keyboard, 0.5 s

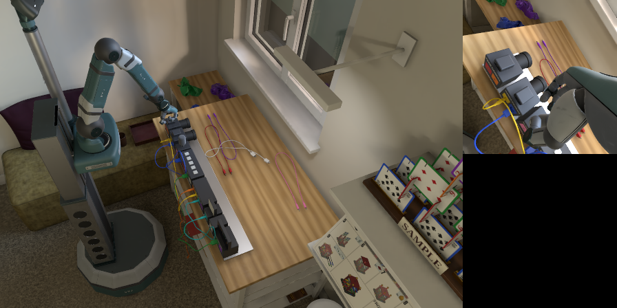R -284 1346 1392, -19 96 -19, 70 27 66, 17, tips 17 24 106, 17 69 108, 6 44 74. Base. Camera 2351, 3 75 66, 100 -4 0

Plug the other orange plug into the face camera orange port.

> d9 r15 s93 e28 j8
